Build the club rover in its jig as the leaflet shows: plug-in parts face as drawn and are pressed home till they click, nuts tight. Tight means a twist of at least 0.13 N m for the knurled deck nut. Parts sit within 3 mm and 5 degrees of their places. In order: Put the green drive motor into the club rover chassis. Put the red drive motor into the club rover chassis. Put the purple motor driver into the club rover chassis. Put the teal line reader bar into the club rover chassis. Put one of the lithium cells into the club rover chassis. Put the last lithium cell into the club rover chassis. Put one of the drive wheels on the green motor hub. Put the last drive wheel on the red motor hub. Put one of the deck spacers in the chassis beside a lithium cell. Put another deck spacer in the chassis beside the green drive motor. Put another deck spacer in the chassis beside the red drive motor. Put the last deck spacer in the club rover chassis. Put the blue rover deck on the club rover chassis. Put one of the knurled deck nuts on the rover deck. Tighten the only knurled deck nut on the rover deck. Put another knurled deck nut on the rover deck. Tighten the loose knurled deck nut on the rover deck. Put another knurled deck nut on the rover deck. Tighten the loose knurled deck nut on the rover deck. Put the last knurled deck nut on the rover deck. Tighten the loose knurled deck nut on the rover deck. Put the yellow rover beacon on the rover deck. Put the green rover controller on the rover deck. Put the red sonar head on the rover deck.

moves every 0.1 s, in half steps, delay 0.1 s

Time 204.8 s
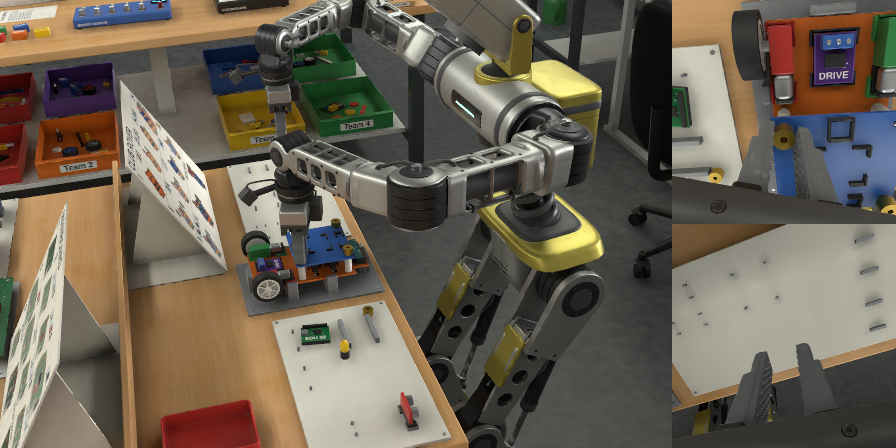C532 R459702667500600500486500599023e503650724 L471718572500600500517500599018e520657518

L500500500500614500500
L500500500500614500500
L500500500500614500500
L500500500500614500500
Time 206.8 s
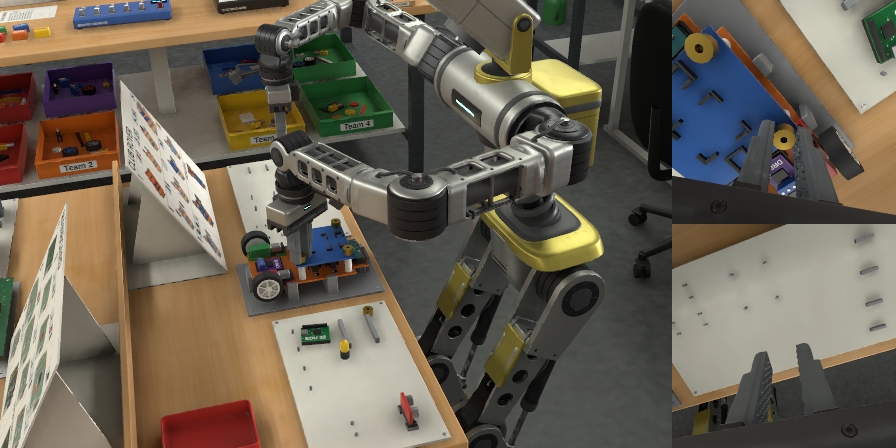C532 R459702667500600500486500599023e503650724 L472718572500600500437500422018e520661518

L500500500500500500507
L500500500500492500500
L500500500500452500500
L500500500500410500500
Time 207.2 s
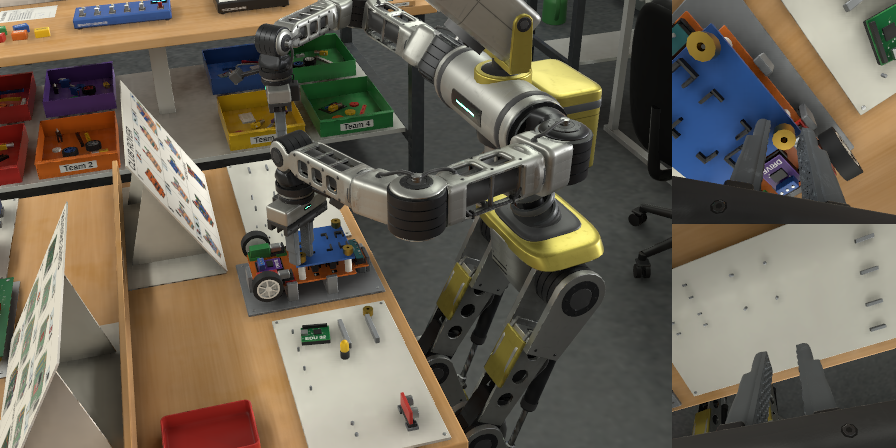C532 R459702667500600500486500599023e503650724 L472718572500600500442500419025e520661518

L500500500500390500500e500490502
L500500500500388500500
L500498500500386500500
L500498500500386500500
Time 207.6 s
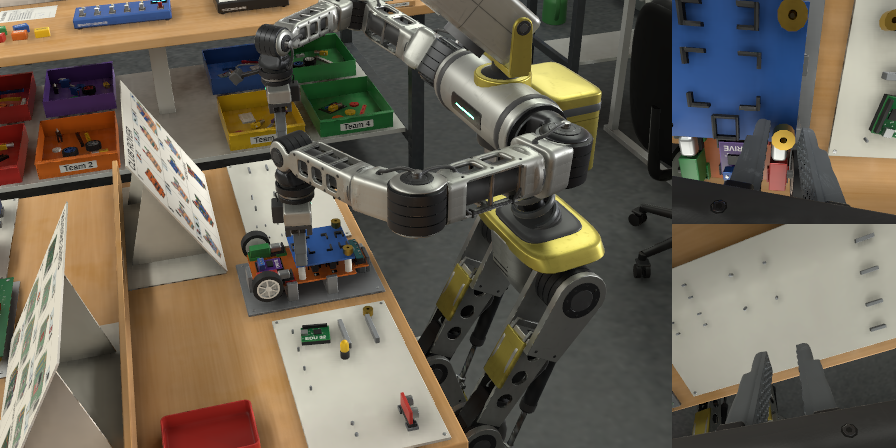C532 R459702667500600500486500599023e503651724 L472718572500600500517500401025e520659518

L500500500500386500500
L500500502500386500500
L500500502502386500500
L500500500502386500500
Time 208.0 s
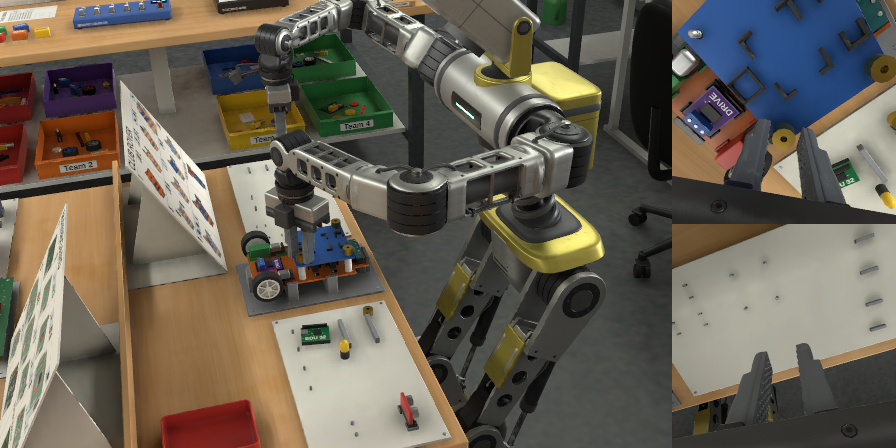C532 R459702667500600500486500599023e503651724 L472718572500600500584500446025e519659518

L500500498500386500500
L500500500500386500500
L500500500500386500500
L500500500500386500500
